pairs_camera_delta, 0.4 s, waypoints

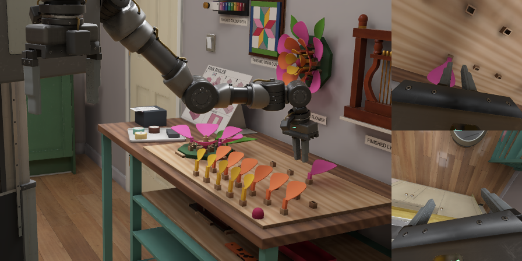R -210 -48 921, -2 97 23, 59 -17 79, 110. L 334 84 1817, 11 94 32, -60 -19 77, 22. Base. Camera 1432, 2 -97 -23

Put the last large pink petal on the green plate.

R: position x=+0 y=+0 z=+0 | L: position x=+17 y=+35 z=-4 rotation rx=-0.2 ry=+10.3 rz=+2.3
